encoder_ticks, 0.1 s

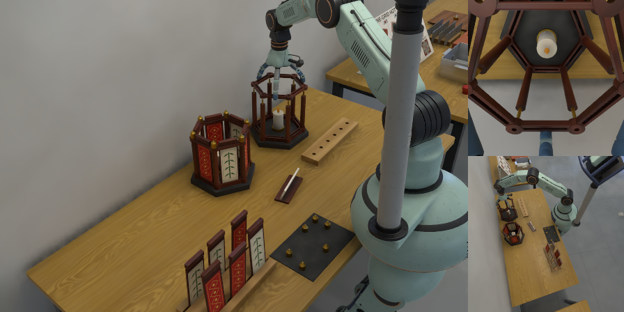R joints 22 52 64 2 60 -83, 595 -246 212, 0 0 -100, 51 86 0, 142, tips 0 -94 139, 81 46 139, -81 47 139. Torso joints 321. Base. Camera -372 1038 1069, 55 -59 -59, -75 -66 -4
2302,2635,2781,2067,2733,1108,142,0,-94,139,81,46,139,-81,47,139,321,0,0,2048

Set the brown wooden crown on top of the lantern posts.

2304,2638,2780,2074,2732,1110,142,0,-76,146,59,32,148,-61,34,149,321,0,0,2048
